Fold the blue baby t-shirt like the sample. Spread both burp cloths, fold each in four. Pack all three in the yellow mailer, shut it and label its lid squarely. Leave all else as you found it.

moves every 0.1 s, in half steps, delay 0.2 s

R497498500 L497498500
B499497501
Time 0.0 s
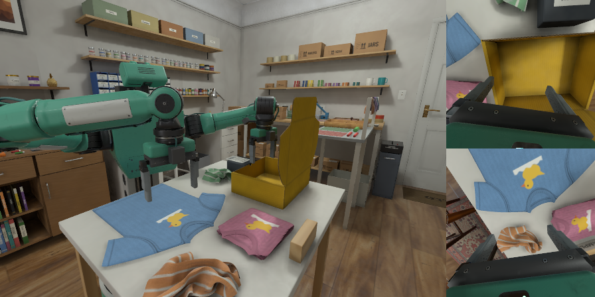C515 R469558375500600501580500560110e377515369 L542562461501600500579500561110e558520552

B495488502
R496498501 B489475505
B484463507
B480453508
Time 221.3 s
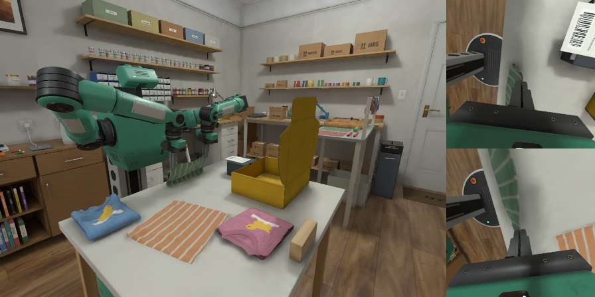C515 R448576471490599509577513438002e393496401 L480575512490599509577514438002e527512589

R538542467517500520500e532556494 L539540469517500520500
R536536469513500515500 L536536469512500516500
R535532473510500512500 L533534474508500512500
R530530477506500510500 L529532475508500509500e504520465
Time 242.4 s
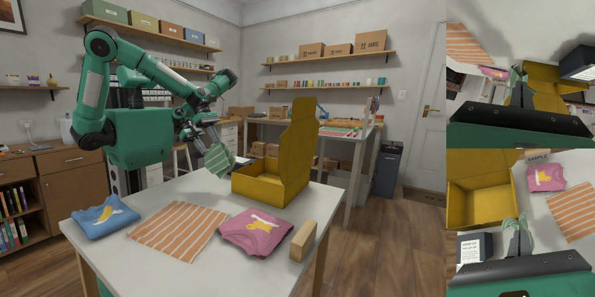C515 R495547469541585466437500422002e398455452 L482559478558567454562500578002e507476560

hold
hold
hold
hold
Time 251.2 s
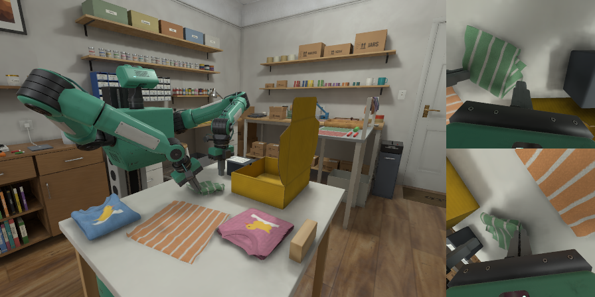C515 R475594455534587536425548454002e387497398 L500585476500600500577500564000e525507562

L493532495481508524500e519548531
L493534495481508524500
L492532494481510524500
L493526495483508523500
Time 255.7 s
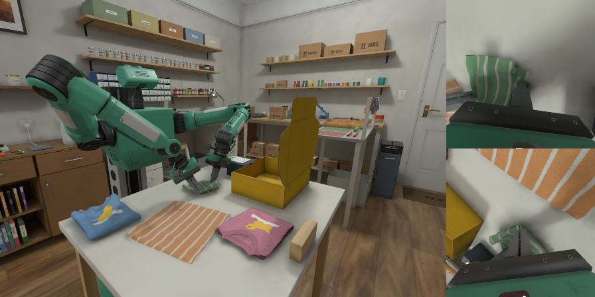C515 R475594455544587522414547484002e389488404 L489596481473595482578532553000e530523577

R500498500502532499500e503524485
R500500500502520499500
hold
R498498501
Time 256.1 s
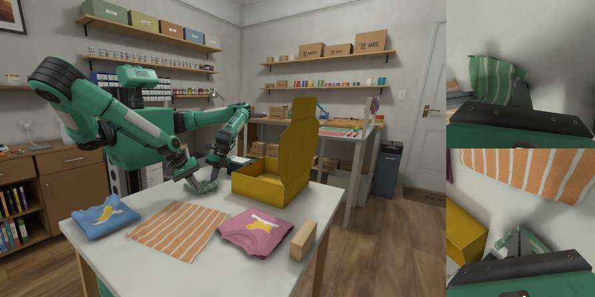C515 R475594455548587511412548504002e390489404 L489596481473595482578532553000e530523577

hold
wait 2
R497498500500500500518 L501480504
L504460510
R498498501 L507446515
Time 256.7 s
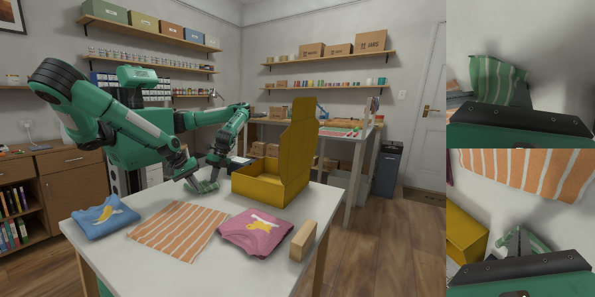C515 R475594455548587511412548505002e390490403 L489596481473595482578532553000e530523577

R497496503e500508494 L509446519502502499510
R489484499e483512486 L512450526502512493507
R479470497e465514478 L515458535504526489500
R475460495e456516474 L518460548504532486506
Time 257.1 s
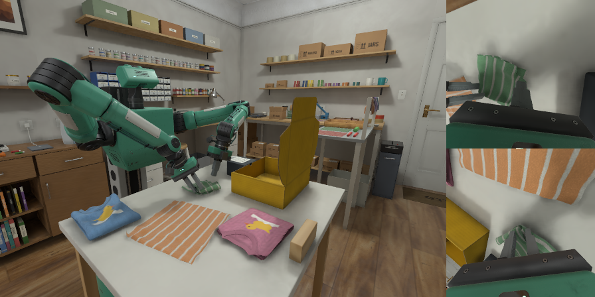C515 R475593455548587511412548505020e390490403 L491587484474595482579532553008e530519582

R476458497500498500500e456516474 L521460558504532486509
R484470500496486501500e474510485 L525462568504530486500
R495486504491472502500 L526464573504532486504
R502494506490464504500 L526468576504532483500
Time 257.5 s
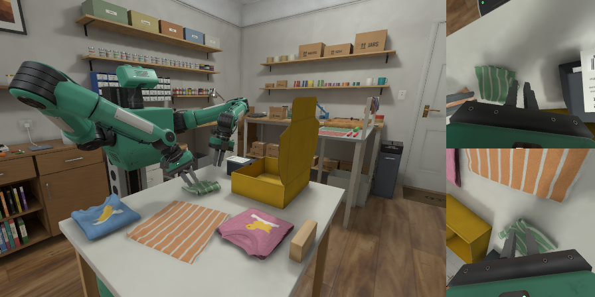C515 R471586454548587511412548504020e381492398 L495578493480597489590523536013e528515589

R504494507490464504500 L523470575504532483505e485492558
R502492509490464504500 L516474568505532485500
R504494510490464504500 L511478559505532485504
R506496510490464504500 L504484547505532485500
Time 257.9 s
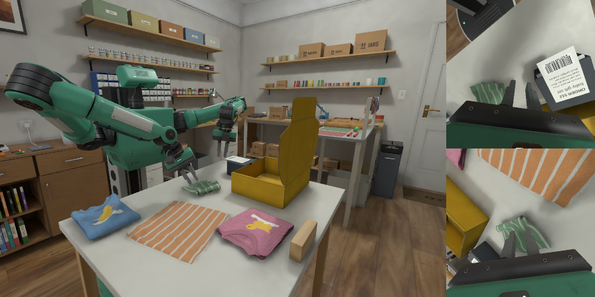C515 R471584454544589515413546484020e380493397 L500572507488599494598513518022e525514602

R508494512489464502500 L499490535504532486500
R509494513489464502500 L491494523503534492500
R509494516490464504500e525508505 L485496516500536497500
R509496516490464504500e528508508 L482498513500538500500
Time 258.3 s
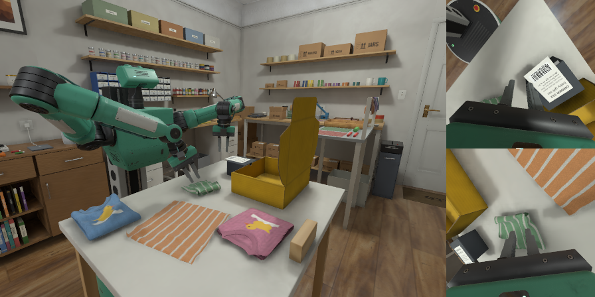C515 R472583456537591519419542458020e383495397 L502569518498600499600502495026e523514610

R512496516490464504500e529510506 L482498513500540500500e497500505
R512496516491464502500e533514508 L482498513500540500500
R512494516491464502503 L484498512500538500500
R510496518489464502500 L484498512500538500500
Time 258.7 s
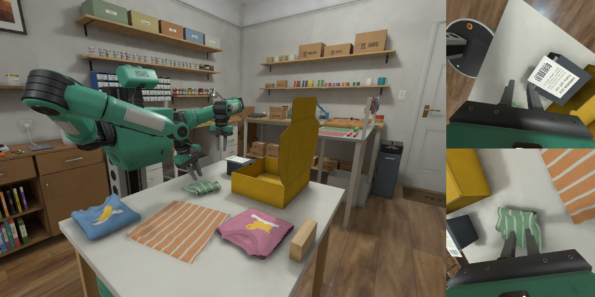C515 R475582460529593521435535433020e388497398 L499568522500600500593500464026e523514612

R511496519489464502500 L485498510500540500500
R513496521490464504500 L487498509500540500500
R513496521490464504500 L485498507500540500500
R513498518490464504500 L487500506500538500500
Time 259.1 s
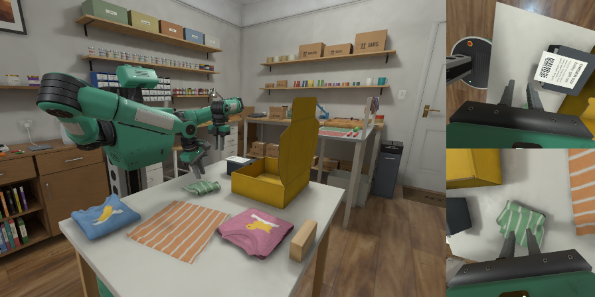C515 R478582464522595520454528416023e395499400 L496568525500600500579500439026e522515614

R512496516490464501500 L491500505500536500500
R512496516490464501500 L494498502500522500500
R510498518490466504500 L496496501500508500500
R510498518490466504500 L497498500
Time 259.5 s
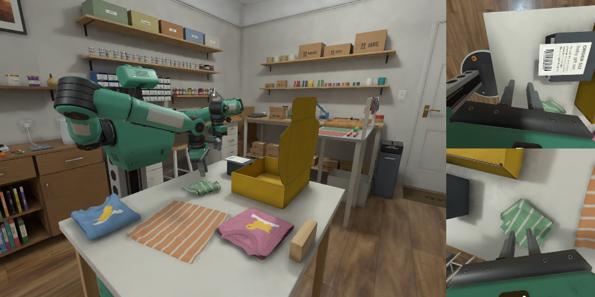C515 R481581468514597518479521405023e402500404 L494568526500600500559500419026e523517614

R512498516489464502500
R510496515489464502500
R507496515490464504500e529498525
R506498513491464502500 Le499494498
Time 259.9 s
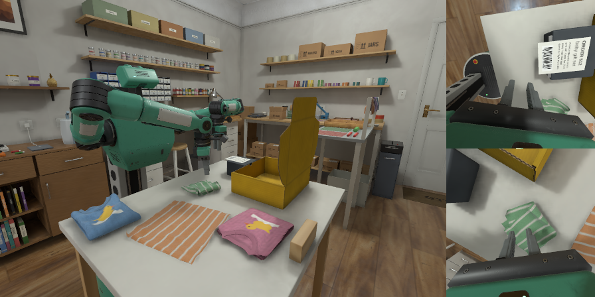C515 R483581471509599514500514401023e409501408 L494568526500600500556500417026e523517614

R508498512491464502500
R506498510490464504500
R505498509489466502500
R502498509489464502500
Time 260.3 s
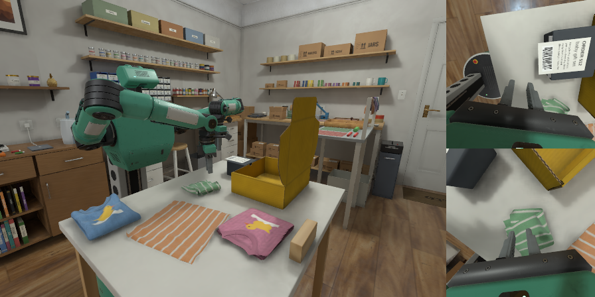C515 R486581474504600509527507404023e415501413 L494568526500600500556500417026e522516614

R502496506491466502500
R500496503494480502500
hold
hold
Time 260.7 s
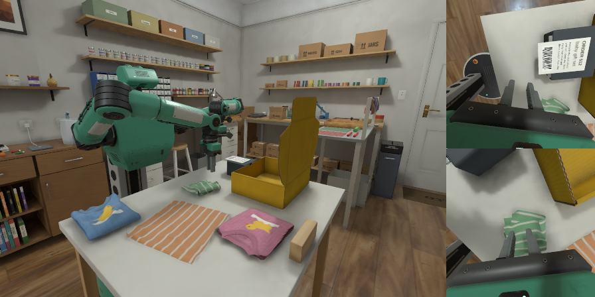C515 R487581476500600501554501416023e419502417 L494568526500600500556500417026e522516614

R501506502502512499500
R504514505502524499500
R508520506499528498500
R509524508499528498500
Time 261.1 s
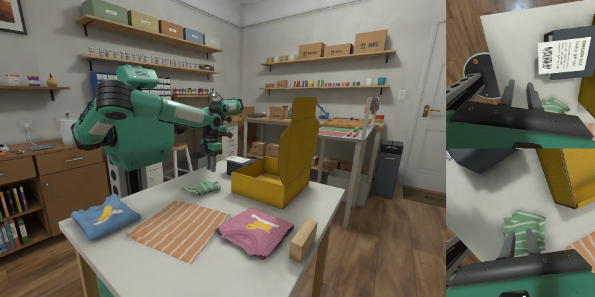C515 R488581476500600500555500417023e420502417 L494568526500600500556500417026e522516614

R509526508500528500500
R509526508500528500500
R508528506502528499500
R503530503500526497500
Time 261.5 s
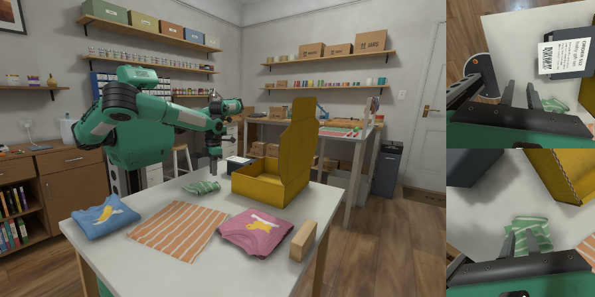C515 R490586477500600500535500406023e423503420 L494568526500600500556500417026e522516614

R500532500499518498500
R498532501e512512508
R497522500e507506505
Re503506500
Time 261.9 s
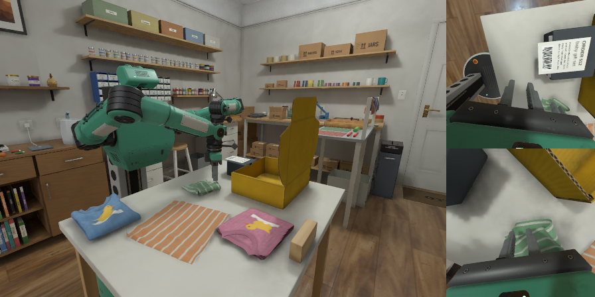C515 R491593478500600500518500402023e426505421 L494568526500600500556500417026e522516614

hold
hold
R500502500
R500506500
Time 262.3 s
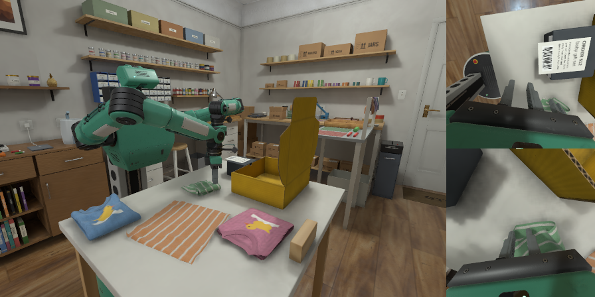C515 R491596478500600499517499401023e426506422 L494568526500600500556500417026e522516614

R497508500
R497508500
hold
hold
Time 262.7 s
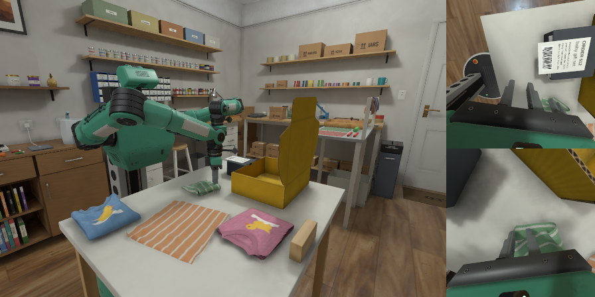C515 R492597478500600499517499401023e427507422 L494568526500600500556500417026e522516614

hold
R497500500
R497502500
hold
hold
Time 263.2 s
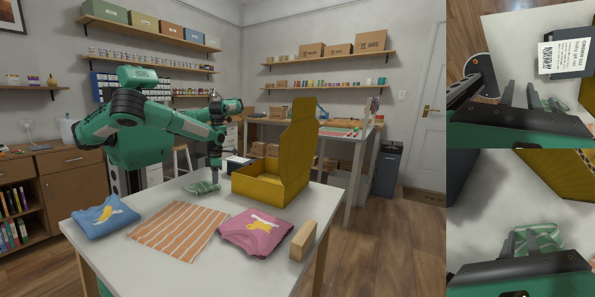C515 R492598479500600499517499401023e427507422 L494568526500600500556500417026e522516614

hold
R497500500
R497502500
hold
hold
R499502498500500500497
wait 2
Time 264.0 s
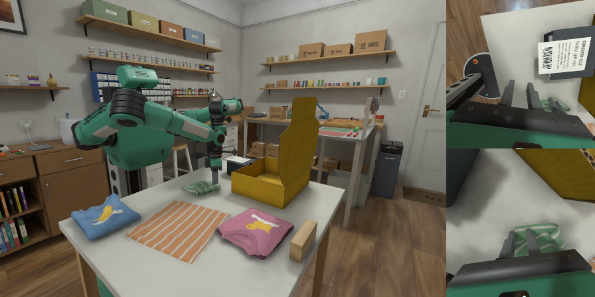C515 R491599479500600499517499401023e427508422 L494568526500600500556500417026e522516614

hold
R497502500500500500494
hold
hold
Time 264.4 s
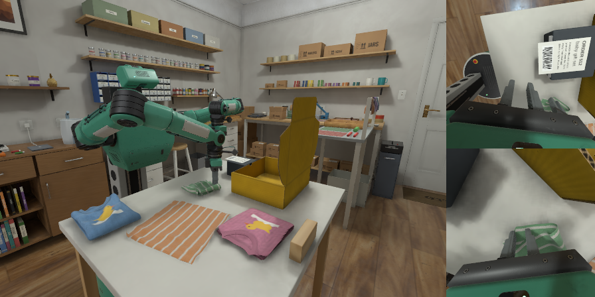C515 R492599479500600500517500401014e427508422 L494568526500600500556500417026e522516614

hold
R497502500500500500495
hold
hold
hold
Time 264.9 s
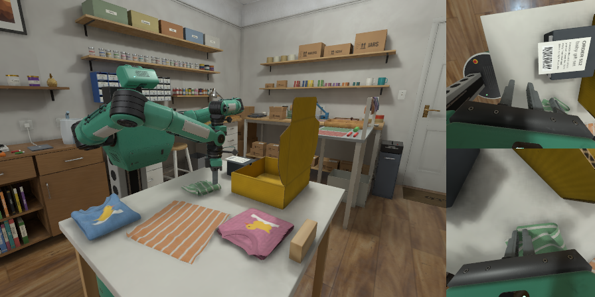C515 R492599479500600500517500401009e427508422 L494568526500600500556500417026e522516614

R497502497500500500497
hold
R497502497500500500505
hold
R497502500499500498495
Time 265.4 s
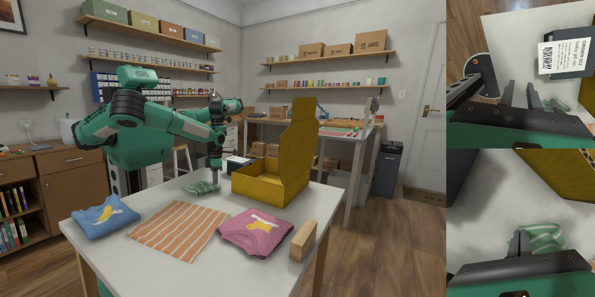C515 R492599478499600500517500401002e427508422 L494568526500600500556500417026e522516614

hold
hold
hold
hold
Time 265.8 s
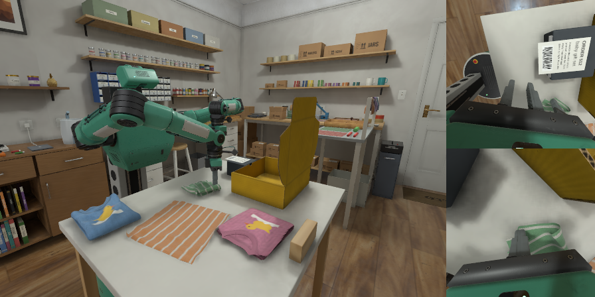C515 R492599478500600499517499401000e427508422 L494568526500600500556500417026e522516614

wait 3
R497484500
R494466500
R494452500
R496450498500498500515
R498454486501488502500
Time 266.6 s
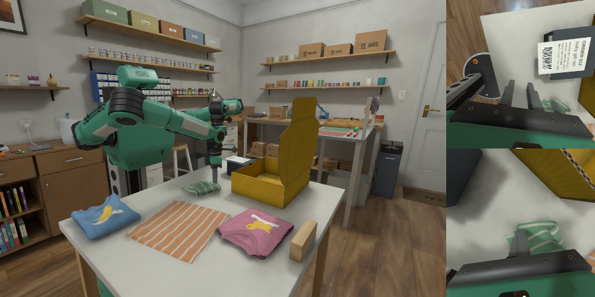C515 R491595478500600499517499401000e426506422 L494568526500600500556500417026e522516614

R501460467501476502530
R504464446500472500500
R505468435500472500515
R504472438500472500500e475500474
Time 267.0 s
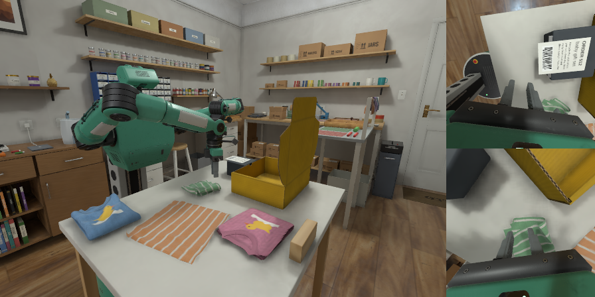C515 R492586474500600500528500404030e423503419 L494568526500600500556500417026e522516614

R502480451500472500500
R500488473500482500500
R499496490
hold
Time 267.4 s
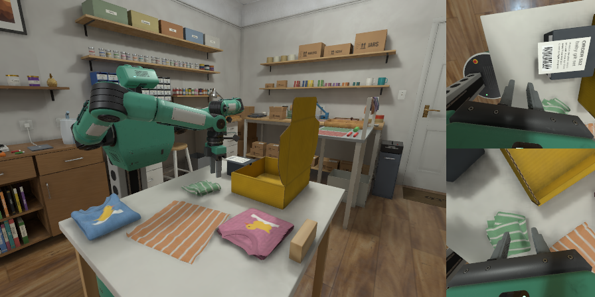C515 R493581463500600500545500411045e417503414 L494568526500600500556500417026e522516614

hold
R497518503
R497538503
R498554501
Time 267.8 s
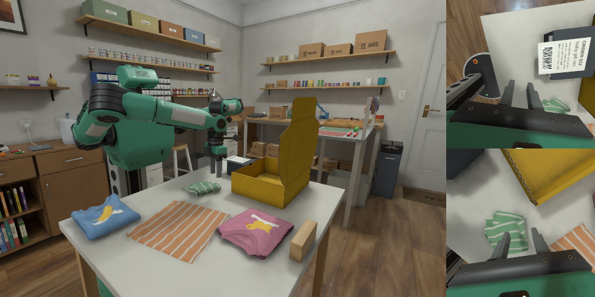C515 R493581461500600500547500412045e417504413 L494568526500600500556500417026e522516614

R500556500
R497548500
R496534501
R497516500
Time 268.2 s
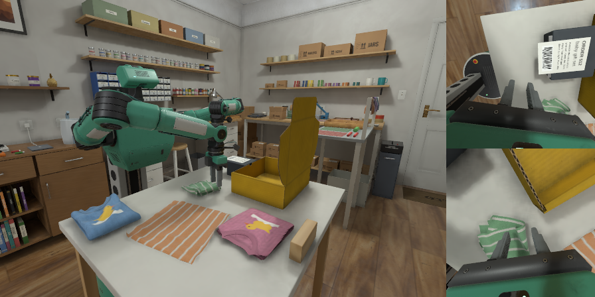C515 R493592462499600500547500412045e419509413 L494568526500600500556500417026e522516614

R497504500
hold
R497498500499500498491
hold
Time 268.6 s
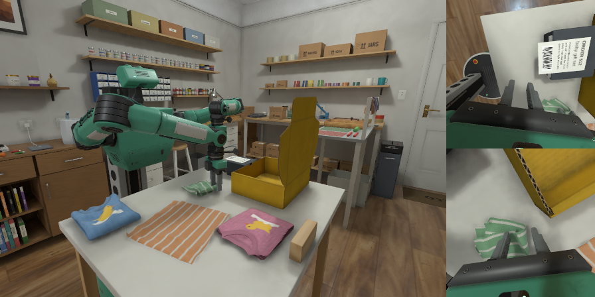C515 R493596462500600500547500412045e420511412 L494568526500600500556500417026e522516614

R497498500500500500500
hold
hold
hold
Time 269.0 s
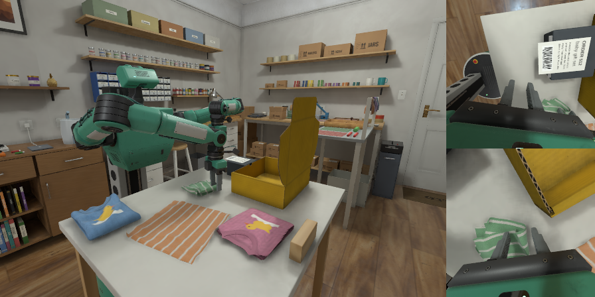C515 R493595462500600500547500412042e420511413 L494568526500600500556500417026e522516614

R497498500500500500491
hold
R497498500500500500491
hold
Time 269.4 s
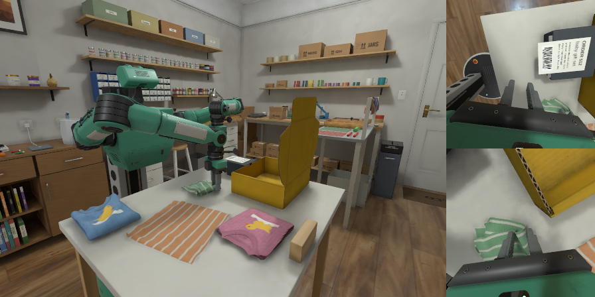C515 R493595462500600500547500412027e420511413 L494568526500600500556500417026e522516614

R498498501500500500491
hold
hold
R497498500500500500495
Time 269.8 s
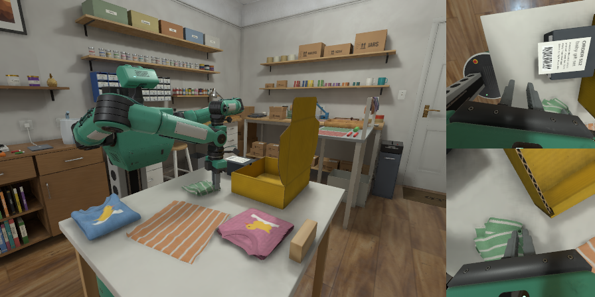C515 R493595462500600500547500412010e420511413 L494568526500600500556500417026e522516614

R497498500500500500495
hold
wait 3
R492484499500486500500
R483468499500472500500
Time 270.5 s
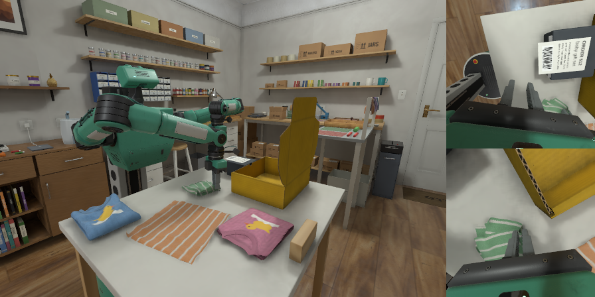C515 R493595462499600500547500412008e420511413 L494568526500600500556500417026e522516614

R479454500502466499500
R476450503500466500500
R473452502500466500500e479478491
R473458502500468500500e479480491
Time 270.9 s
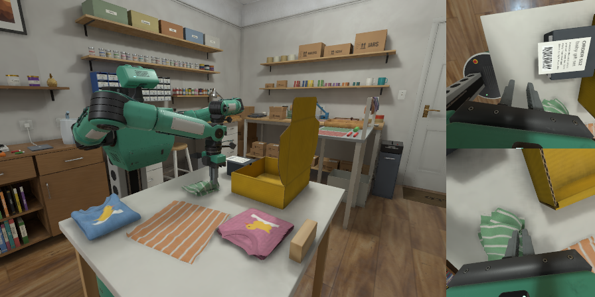C515 R491590462500600500561500421008e417509411 L494568526500600500556500417026e522516614

R472466501500466500500e480488489
R469472501500464500500e481494487
R466476500500462500500e480496486
R464478502500462500500
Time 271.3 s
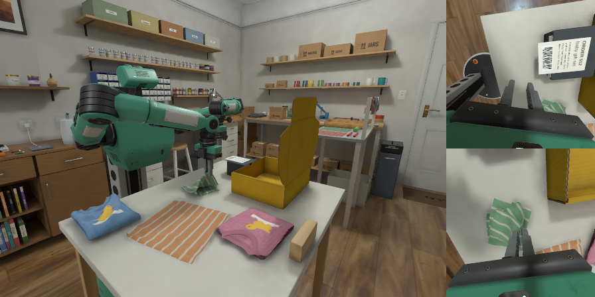C515 R485581463500600500581500441007e413505409 L494568526500600500556500417026e522516614

R463478503500462500500
R463480503500462503500
R464484502500462503500
R469486501500462500500
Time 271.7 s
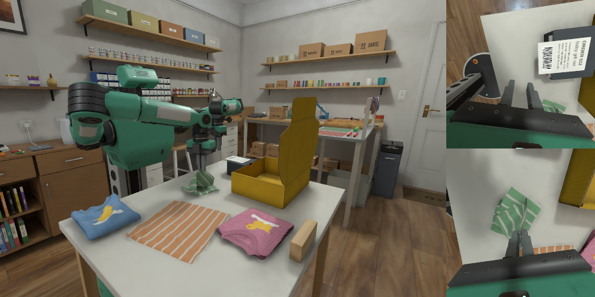C515 R478576463501600500594499466007e407503406 L494568526500600500556500417026e522516614

R474488501500464500500
R480490501500466500500
R487494501500478500500
hold
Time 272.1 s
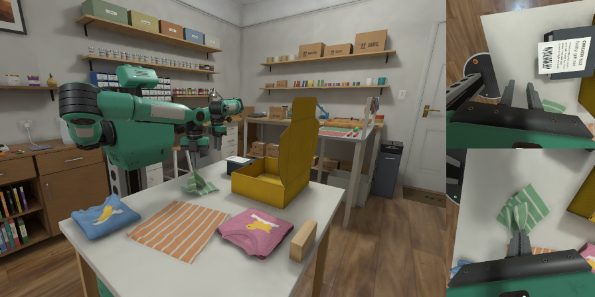C515 R472573463500600500600500493002e403504403 L494568526500600500556500417026e522516614

hold
hold
R492500497502484499500e493502495 L490502479
R486502493502468496500 L483506456
